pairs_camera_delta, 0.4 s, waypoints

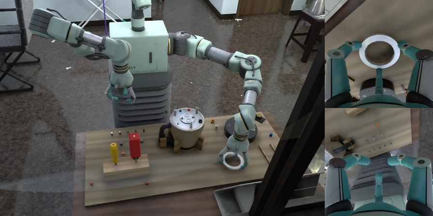R -168 -38 1224, -3 76 65, -76 -44 48, 44, tips 0 -30 133, 26 15 132, -26 15 133. L 322 233 1287, -2 76 65, -98 10 -16, 91, tips 0 56 147, 46 -25 147, -46 -25 147. Base. Camera 1046, 3 -76 -65

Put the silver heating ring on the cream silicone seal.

R: position x=-1 y=-1 z=+1 rotation rx=+0.0 ry=+0.0 rz=+0.0 grip=-1 thumb thumb_x=+0 thumb_y=+0 thumb_z=+1 index index_x=+0 index_y=+0 index_z=+0 middle middle_x=+0 middle_y=+0 middle_z=+0 | L: position x=-68 y=-150 z=-67 rotation rx=+0.0 ry=+1.4 rz=+1.0 grip=-15 thumb thumb_x=+0 thumb_y=-8 thumb_z=+0 index index_x=-16 index_y=+7 index_z=-1 middle middle_x=+16 middle_y=+7 middle_z=-1 | base forward=+0 left=+0 turn_left=+0.0
